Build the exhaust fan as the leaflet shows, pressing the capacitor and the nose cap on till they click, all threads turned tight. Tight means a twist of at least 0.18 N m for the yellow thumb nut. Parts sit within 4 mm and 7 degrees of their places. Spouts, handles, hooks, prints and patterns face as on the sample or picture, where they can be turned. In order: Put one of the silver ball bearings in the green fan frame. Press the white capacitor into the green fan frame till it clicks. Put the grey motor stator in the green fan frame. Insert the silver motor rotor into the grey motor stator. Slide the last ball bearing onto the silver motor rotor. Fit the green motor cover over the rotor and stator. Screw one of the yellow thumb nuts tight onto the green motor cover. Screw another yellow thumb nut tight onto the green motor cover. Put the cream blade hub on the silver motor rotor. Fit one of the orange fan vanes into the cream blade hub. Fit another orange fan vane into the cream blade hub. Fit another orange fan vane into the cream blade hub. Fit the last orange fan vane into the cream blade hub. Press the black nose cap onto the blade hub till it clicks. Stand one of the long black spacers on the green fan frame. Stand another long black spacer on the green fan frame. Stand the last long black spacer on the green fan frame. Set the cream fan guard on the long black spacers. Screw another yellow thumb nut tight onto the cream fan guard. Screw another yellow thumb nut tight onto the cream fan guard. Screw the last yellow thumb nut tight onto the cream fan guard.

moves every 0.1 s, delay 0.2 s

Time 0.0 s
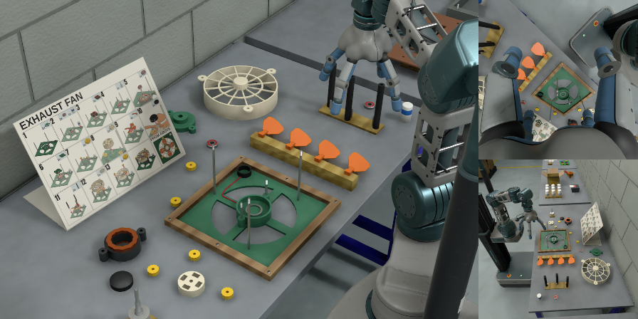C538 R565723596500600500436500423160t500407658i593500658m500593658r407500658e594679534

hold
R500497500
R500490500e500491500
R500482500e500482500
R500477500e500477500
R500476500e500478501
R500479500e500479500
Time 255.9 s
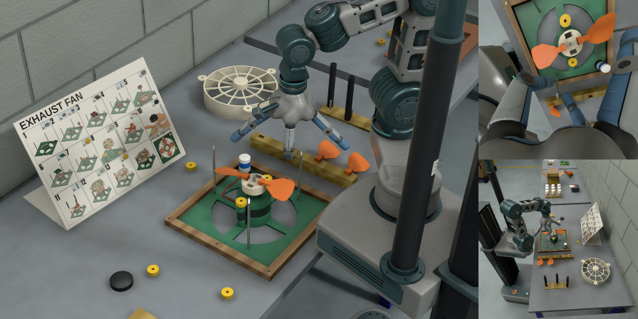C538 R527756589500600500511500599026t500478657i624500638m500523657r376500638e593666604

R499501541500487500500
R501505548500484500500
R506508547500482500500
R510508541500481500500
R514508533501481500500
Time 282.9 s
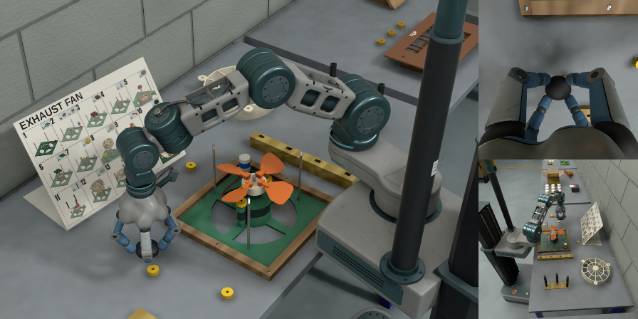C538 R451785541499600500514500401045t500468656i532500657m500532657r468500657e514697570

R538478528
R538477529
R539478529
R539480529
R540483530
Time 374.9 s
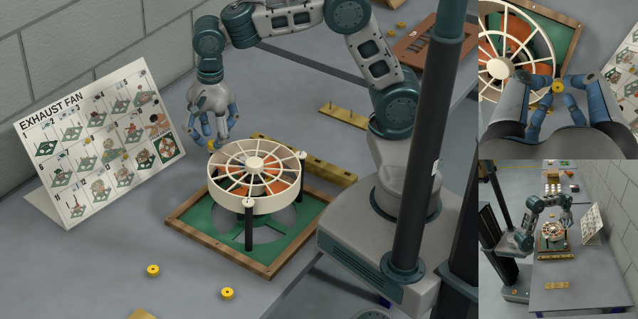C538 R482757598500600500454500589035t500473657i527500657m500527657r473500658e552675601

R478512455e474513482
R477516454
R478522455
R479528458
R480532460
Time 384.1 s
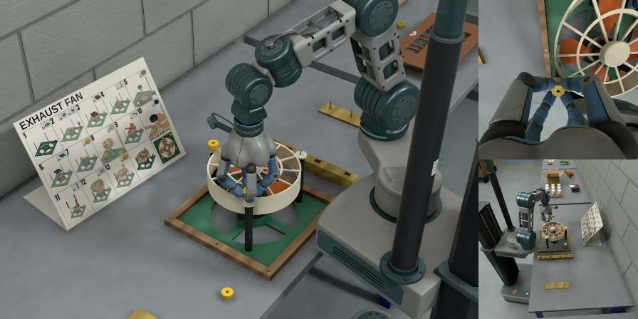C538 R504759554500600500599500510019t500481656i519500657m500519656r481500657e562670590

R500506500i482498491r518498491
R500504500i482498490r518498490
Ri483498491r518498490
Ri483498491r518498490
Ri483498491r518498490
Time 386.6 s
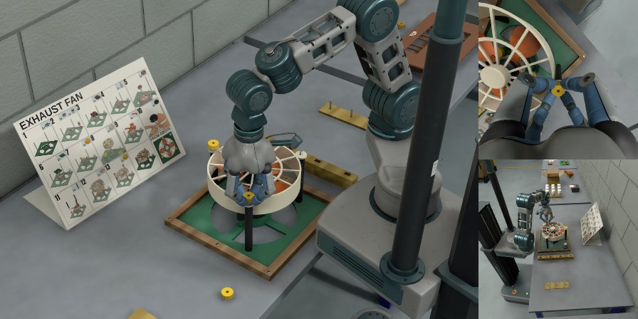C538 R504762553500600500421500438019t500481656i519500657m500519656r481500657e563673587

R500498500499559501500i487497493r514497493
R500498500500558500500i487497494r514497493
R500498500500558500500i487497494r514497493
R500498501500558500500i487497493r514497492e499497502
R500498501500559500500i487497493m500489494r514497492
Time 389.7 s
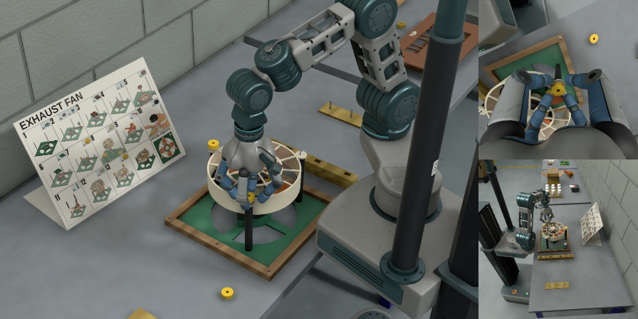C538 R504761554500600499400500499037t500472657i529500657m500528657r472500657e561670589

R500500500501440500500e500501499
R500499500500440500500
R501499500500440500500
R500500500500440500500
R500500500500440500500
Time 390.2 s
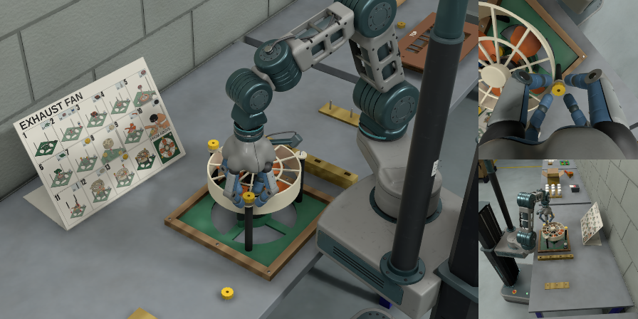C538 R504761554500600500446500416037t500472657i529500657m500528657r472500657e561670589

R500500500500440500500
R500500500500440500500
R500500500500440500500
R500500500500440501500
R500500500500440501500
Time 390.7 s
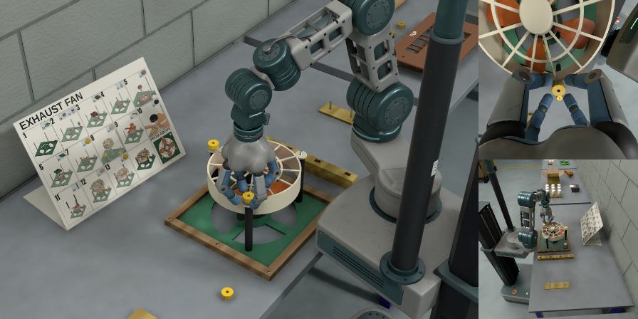C538 R504761554501600500560499420037t500472657i529500657m500528657r472500657e560669590

R500500500500440500500t500503500i496500500m500497500r503500500
R500499500500440500500t500502500i496500499m500496499r504500499
R501500500500444500500t500503500i497500500m500496500r504500500
R501500500500464500500t500506500i495500500m500495500r505500500
R500500500500490500500t500503499i496500499m500496499r504500499
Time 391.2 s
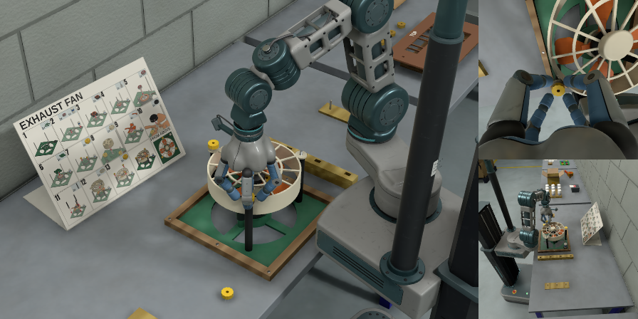C538 R504761554500600500600500505033t500474657i526500657m500526657r474500657e560668590

R500500500500522500500t500503501i497500501m500497501r503500501
R500500500500547501500t500504501i497500501m500497501r504500501e503503499
R500500500500558500500t500503501i497500501m500497501
R501500500500560500500t500505500i495500500m500499500r505500500
R499500500500561500500t500504498i497500498m500496498r504500498
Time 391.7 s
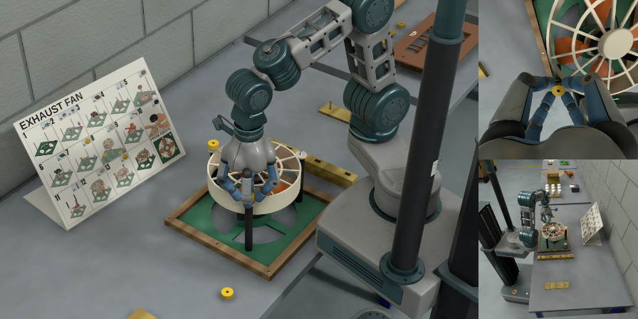C538 R504761553500600500598500482022t500480658i521500657m500521658r479500658e560669590

R500500501500561500500t500507496i492500496m500491495r510500495
R500500501500560500500t500510494i486500492m500484492r515500492
R500500500500560499500t500510495i486500493r515500492
R500499500500561499500
R500499500500560500500e503504498
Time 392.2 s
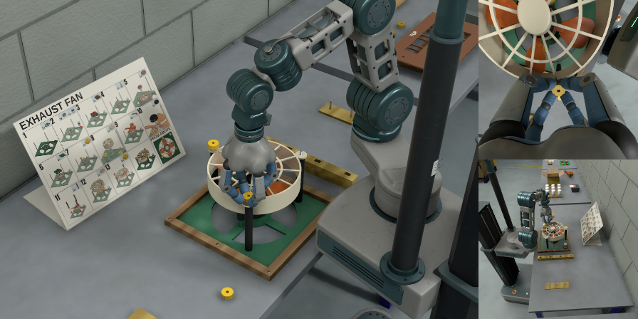C538 R504762553500600500528500404019t500482657i519500657m500519657r481500657e560669590

R500499500500560500500
R500499500500560500500
R500499500500560500500
R500499500500561500500
R500499500500561500500
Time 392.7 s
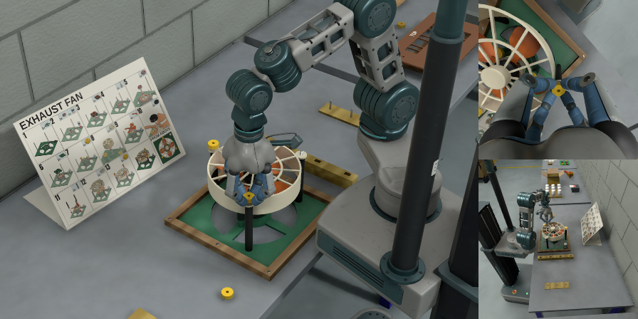C538 R504762554500600500427501431018t500482657i519500657m500519657r482500657e561670589

R499499500500560500500
R499499500500560500500
R499499500500560501500e504503499
R500499500500560501500
R500499500499561500500
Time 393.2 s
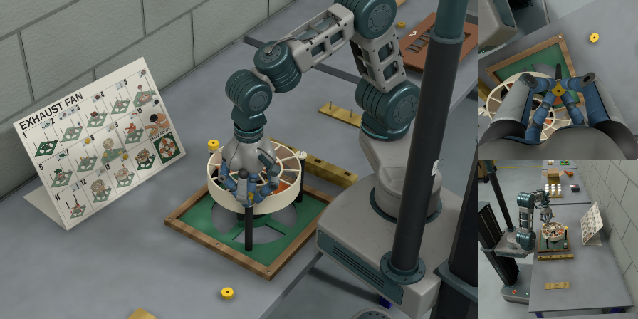C538 R504762553501600500406500534018t500481657i519500657m500519657r482500657e561671589

R499499500499561500500
R500499501500560500500
R500499501500560500500
R499499501500560500500e503504498
R500499500500560500500
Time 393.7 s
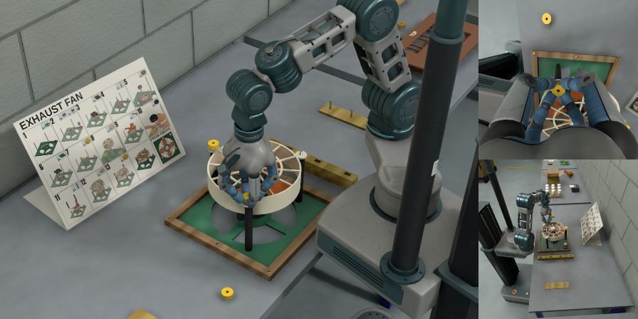C538 R504762553500600500488500599018t500481657i519500657m500519657r481500657e562672588

R500499500500557500500
R500499501500536500500
R500499501500514500500
hold
hold
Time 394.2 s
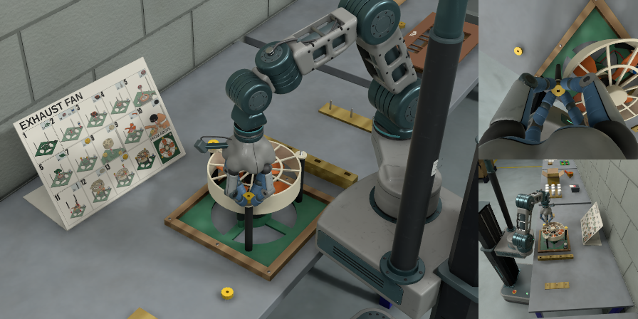C538 R504762553500600500568500573018t500481657i519500657m500519657r481500657e563673587

Rt500507497i490500496m500489495r511500495
R500499501500495500500t500502499i497500499m500496499r504500499
R500499501500475500500t500499500i501500500m500501500r499500500
R500500500500453501500t500497500i503500500m500503500r497500500
R500500500500442501500t500495499i505500499m500505499r495500499
R500500500500440500500t500491500i508500500m500509500r492500499
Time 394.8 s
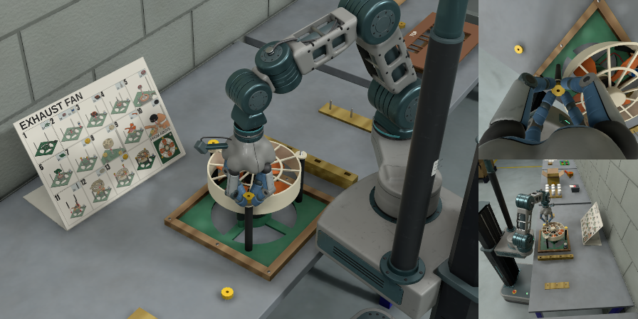C538 R504762553500600500558500582021t500480657i520500657m500520657r480500658e563673588

R500500500501439500500t500493500m500507500
R500500500501439500500i504500501e500500499
R500500500500440500500m500501500
R501500501500440500500
R500500500500440500500
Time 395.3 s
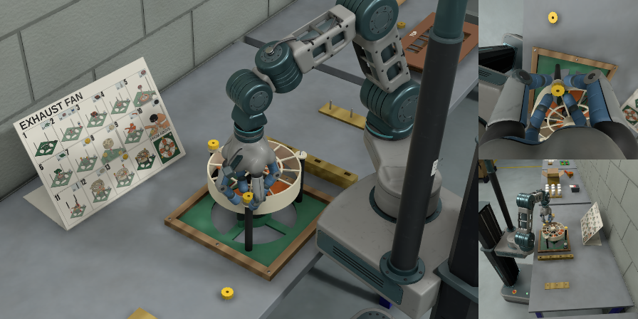C538 R504762553500600500445500584038t500471657i528500657m500529657r472500657e562672588

R500500500500440500500
R500500500500440500500
R500500500500440500500
R500500500500440500500
R500500500501440500500
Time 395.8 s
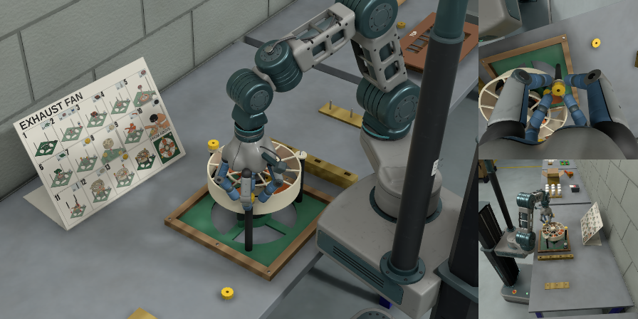C538 R504762554500600500400500500038t500471657i528500658m500529657r471500657e561671589

R500500500501440500500
R500500500500440500500
R500500500500440500500e501502499
R500500500500440500500
R501499500500440500500
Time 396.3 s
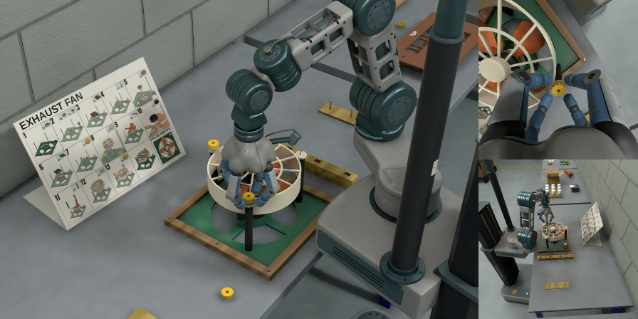C538 R504762554500600500455500411038t500471657i528500658m500529657r471500657e560669589

R500500500500439500500
R500500500500439500500
R500500500500440501500
R500500500500440501500
R500499500500440500500t500504500i497500500m500497500r504500500
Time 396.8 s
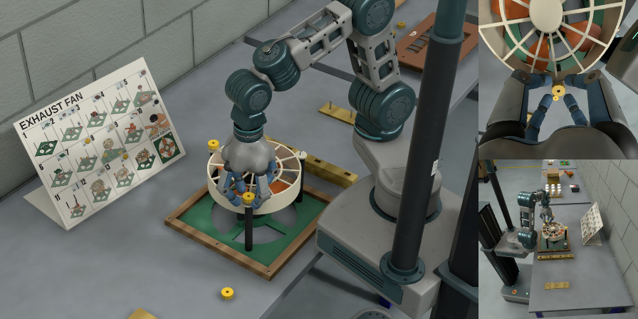C538 R504762554501600500560499420038t500471657i528500658m500529657r471500657e560669589

R500500500500440500500t500502499i495500498m500496499r503500499
R500500500500444500500t500503500i495500500m500496500r503500500
R500500500500464501500t500508500i493500500m500492500r508500500
R500500500500490500500t500502500i497500499m500497499r503500499
R501500500500522500500t500502500i497500500m500497500r502500500
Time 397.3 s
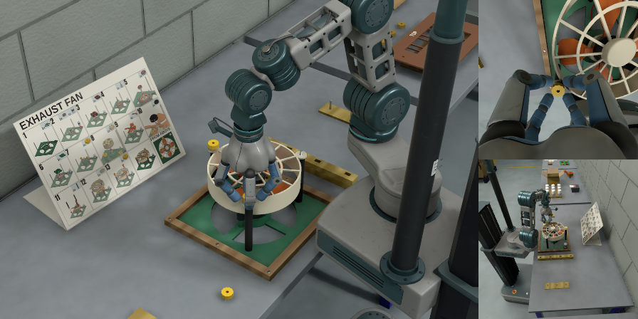C538 R504762554500600500599500515033t500474657i524500657m500525657r474500657e559668590

R500500500500547500500t500504501i496500501m500496501r503500501
R500500500500559500500t500504501i497500501m500497501r502500501
R500500500500561500500t500505500i501500500m500501500r500500501e502504498
R500500500500560500500t500502498i495500497m500495497r504500498
R501500500500560500500t500505496i489500494m500488494r509500495
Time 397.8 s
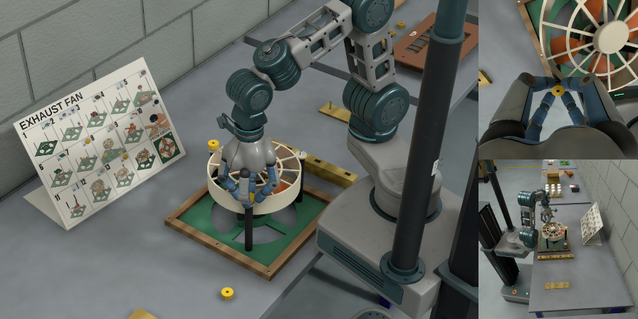C538 R504762554500600500596500471022t500480658i520500658m500521658r478500658e560668590

R500500500500560500500t500509495i484500493m500483492r515500493
R499499500500561500500i486500493
R499499500500561500500t500508496r512500494
R499499500500560500500
R499499500500560500500
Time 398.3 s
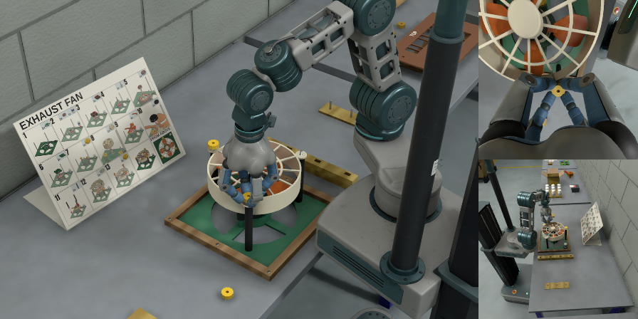C538 R504762554500600500506500400019t500482656i518500657m500519657r481500657e560669589

R499499500500561500500
R499499500500561500500e502504499
R499499501500560500500
R499499501499560500500
R499499501500560500500
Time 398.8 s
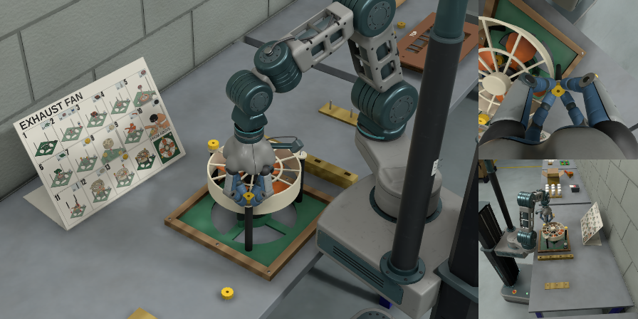C538 R504762553500600501420501440019t500481656i518500657m500519657r481500656e561670589

R499499501500561500500
R500499501500561500500
R500499501500560501500
R500499501500560500500e504504498
R500499501500561500500
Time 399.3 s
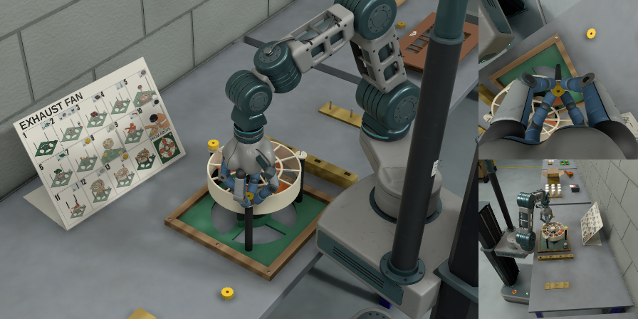C538 R504762553500600500416500554019t500481656i518500657m500519657r481500656e561671589

R500499501500561500500
R500499501500560500500
R500499501500560500500
R500499501500560500500
R500499501500556500500
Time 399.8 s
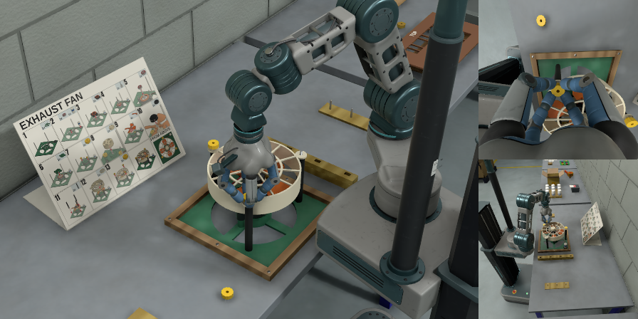C538 R504762553500600500510500599019t500481656i518500657m500519657r480500656e562673588

R500499500500536500500
R500499500500514500500
hold
hold
hold
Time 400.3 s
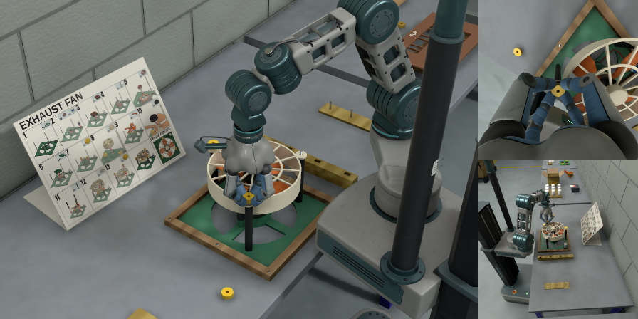C538 R504762553501600500569500573019t500481656i518500657m500519657r480500656e562673587

hold
hold
Ri487501494m500485492r512501494
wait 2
Rt500504498i493501497m500492496r506501497
R500498500500496500500t500501500i500500499m500500501r499500500
R500498500500475500500t500498500i502500500m500502500r498500500
R500499500500453500500t500496500i504500500m500504500r496500500e502500500
R501500500500443500500t500492500i508500500m500507499r493500500
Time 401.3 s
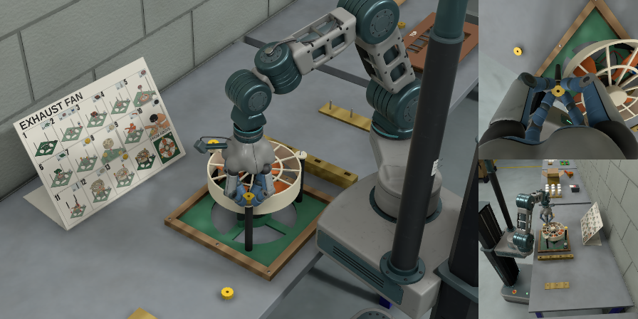C538 R504762553500600500564500577021t500481657i519500657m500520658r479500657e562673588

R501500500500441500500i508500500m500508499r492500500
R499500500500440500500m500505500r496500500
R499501500500439500500t500498501i503500501r499500501
R501500500500439500500
R501500500500440500500
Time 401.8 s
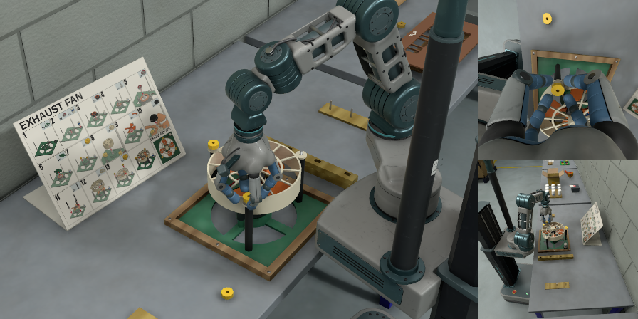C538 R504762553500600500455500589037t500472657i528500657m500528657r471500657e562672588

R500500501500440500500
R500500501500440500500
R500500500500440500500
R500499500500440500500e499501499
R500500500500440500500
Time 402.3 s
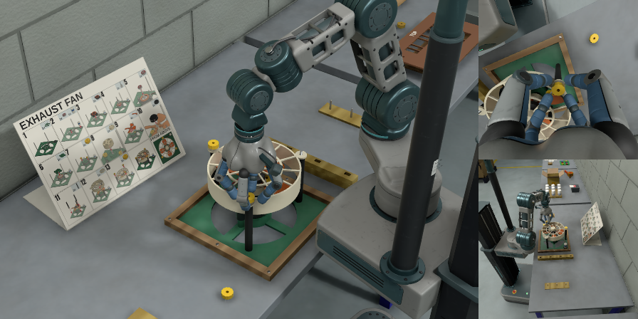C538 R504762554500600500401500511038t500472658i529500658m500529657r472500658e561670589

R501500500500440500500
R500500500501440500500
R500500499501440500500
R500500500500440500500
R500500500500440500500
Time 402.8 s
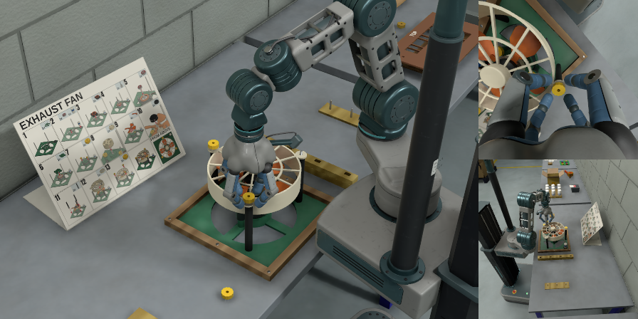C538 R504762553500600500455500411038t500472658i529500658m500529657r472500658e561670589

R500500500500440500500
R500500500500440500500
R500499500500440500500
R500499500500440501500
R500500500500440501500e501502499
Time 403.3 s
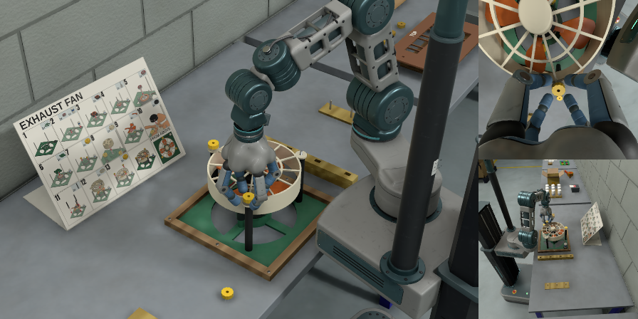C538 R504762554500600500550499414038t500472658i529500658m500529657r472500658e560669589

R500500500500439500500t500503500i496500500m500496501r503500500
R501500500500439500500t500504499i494500498m500496499r506500498
R500500500500444500500t500505500i495500500m500496500r505500500
R500500500500465500500t500505500i495500500m500495500r505500500
R500500500500490500500t500504500
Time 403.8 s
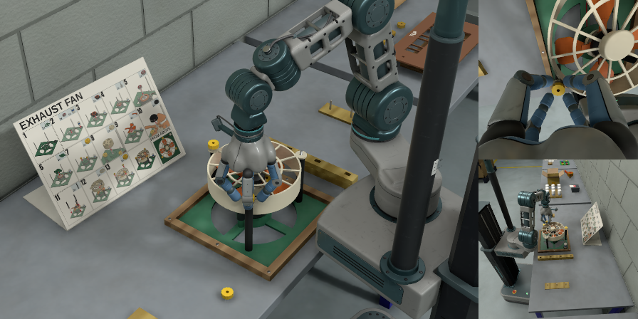C538 R504762553500600500599500515031t500475657i524500657m500525657r476500657e560669590

R500500500500522501500t500505500i495500500m500496500r505500500
R500500500500547501500t500505500i495500500m500495500r505500500
R500500500500559500500m500495500
R500500500500561499500t500502498i496500498m500496498r504500498
R500500500500560500500t500506496i490500494m500491495r510500494
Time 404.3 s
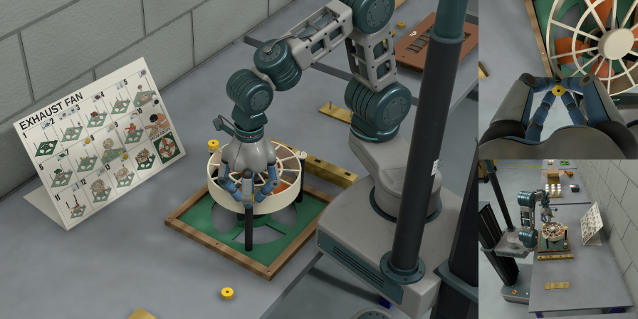C538 R504762553500600500596500471021t500481658i520500658m500520658r480500658e560669590

R500500500500560500500t500510495i485500492m500485492r515500492e502504499
R500500500500560500500i485500492r515500492
R500499500500560500500t500509496r514500493
R500499500500560500500
R500499500500561500500
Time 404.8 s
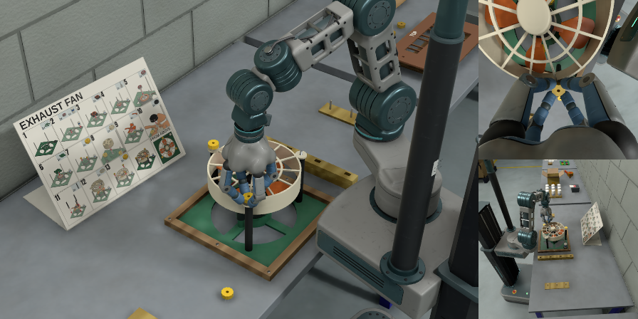C538 R504762554500600500528500404018t500482657i519500657m500519657r481500657e560670589

R500499500500561500500
R499499500500560500500
R499499500500560500500
R499499500499561500500e502504499
R499499500499561500500
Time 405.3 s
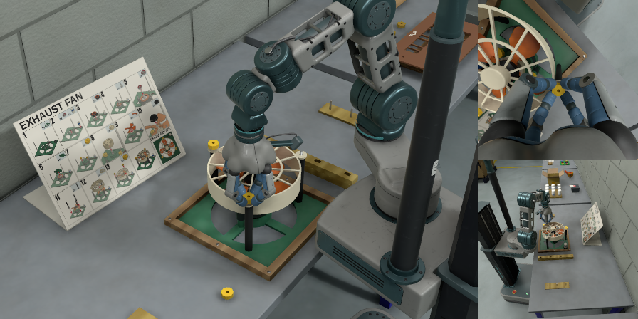C538 R504762554500600501427500431018t500482657i519500657m500519657r481500657e560670589

R500499500500560500500
R499500500500560500500
R499499500500560501500
R499499500500560501500
R499500500500561500500
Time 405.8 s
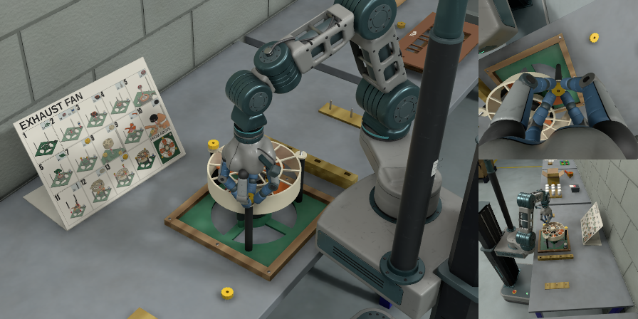C538 R504762553500600500410500544018t500482657i519500657m500519657r481500657e561671588

R499499501499561500500e503504498
R499499501500560500500
R500499500500560501500
R499500501500560500500
R500499501500561500500
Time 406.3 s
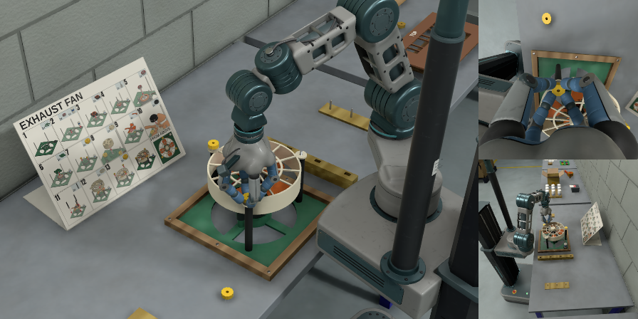C538 R504762553500600500488500599018t500482657i519500657m500519657r481500657e562672588

R500499501500557500500
R500500501500536500500
hold
R500499500500502500500
hold
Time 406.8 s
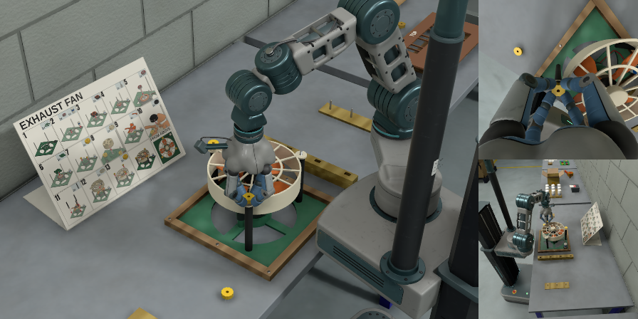C538 R504762553500600500569500573018t500482657i519500657m500519657r481500657e563673587

hold
Rt500507497i489499495m500490495r511499495
R500499501500495500500t500502499i496500498m500497498r504500498
R500499501500475500500t500499500i501500500m500501500r499500500
R500500501500454500500t500497500i503500500m500503500r497500500
R500500500500443500500t500495500i505500500m500505500r495500500e500500500
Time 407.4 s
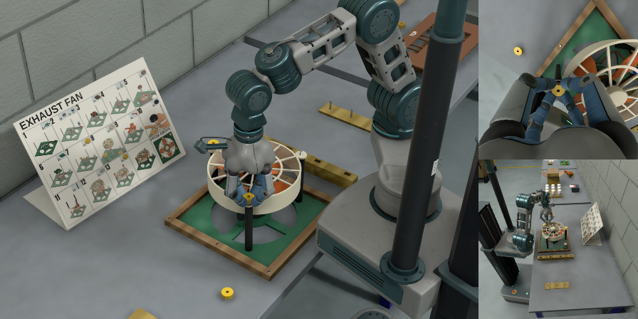C538 R504762553500600500557500582021t500481657i520500657m500520657r480500657e562673588

R500500500500440500500t500491500i509500500m500508500r492500500
R501500500500439500500i507500500m500506500r492500499
R500500500500439500500t500496500r496500500
R500500500500440500500
R500500500500440500500
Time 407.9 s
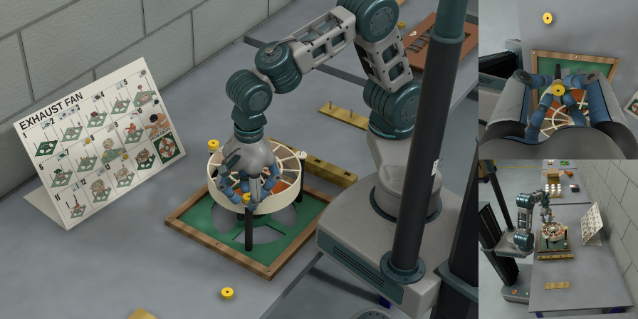C538 R504762554500600500465500594037t500472657i528500657m500527657r472500657e562672588

R500500500500440500500
R500500500500440500500
R500500500500440500500
R500499500500440500500e500501500
R500500500500440500500
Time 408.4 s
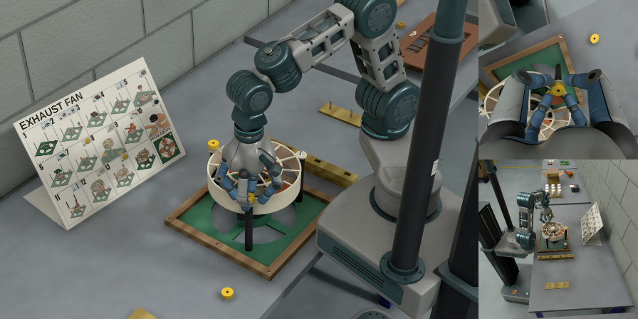C538 R504762553500600500400500500038t500471657i528500657m500528657r471500657e561670589

R501500500500440500500
R500500500500440500500
R500500500500440500500
R500500500500440500500
R500500500501440500500
